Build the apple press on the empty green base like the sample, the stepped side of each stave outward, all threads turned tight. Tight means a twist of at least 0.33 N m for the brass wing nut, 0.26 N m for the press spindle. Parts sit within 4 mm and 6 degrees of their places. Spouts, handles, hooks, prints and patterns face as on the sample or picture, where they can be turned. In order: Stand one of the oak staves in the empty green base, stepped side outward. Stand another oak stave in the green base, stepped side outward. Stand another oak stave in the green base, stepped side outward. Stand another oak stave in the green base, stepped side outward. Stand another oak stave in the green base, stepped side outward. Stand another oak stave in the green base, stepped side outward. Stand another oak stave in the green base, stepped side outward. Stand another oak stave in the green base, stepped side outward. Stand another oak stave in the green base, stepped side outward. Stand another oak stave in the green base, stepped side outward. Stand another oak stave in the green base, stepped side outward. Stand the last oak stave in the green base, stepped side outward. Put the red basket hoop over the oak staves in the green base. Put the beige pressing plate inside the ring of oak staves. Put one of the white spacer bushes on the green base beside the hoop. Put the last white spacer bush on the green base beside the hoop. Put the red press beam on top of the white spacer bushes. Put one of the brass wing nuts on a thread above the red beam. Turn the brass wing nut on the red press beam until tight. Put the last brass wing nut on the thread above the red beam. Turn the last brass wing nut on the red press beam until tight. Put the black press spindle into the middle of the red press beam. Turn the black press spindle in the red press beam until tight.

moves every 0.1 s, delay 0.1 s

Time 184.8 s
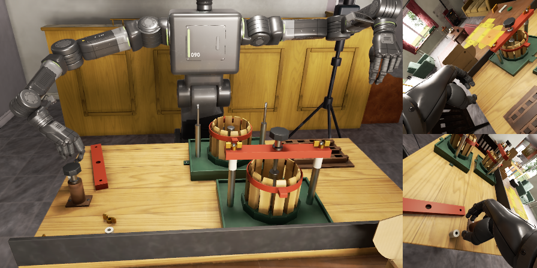C528 R391644475501600500599499484033t515523625i524571625m506571625r490540566l478539560e375574547 L638577491500600500519500598019t515471625i524436626m507436626r490460566l479461560e642554587

R498524500
R500514500
hold
hold
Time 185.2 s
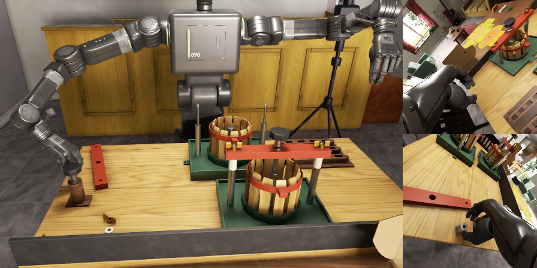C528 R389654474500600500599500484033t515523625i524571625m506571625r490540566l478539560e378578544 L638577491500600500519500598019t515471625i524436626m507436626r490460566l479461560e642554587

hold
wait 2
R501500500
hold
hold
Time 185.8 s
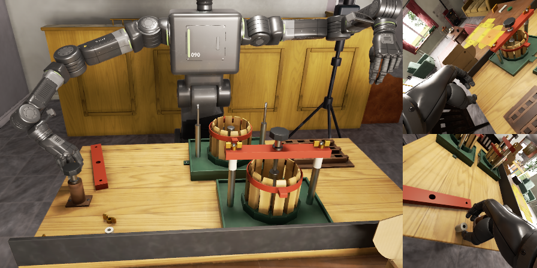C528 R389654474500600500599500484033t515523625i524571625m506571625r490540566l478539560e378578544 L638577491500600500519500598019t515471625i524436626m507436626r490460566l479461560e642554587

R500499500
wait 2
R499508500
R499516499
R499519500
R499515500t500504500i500498500m500497500
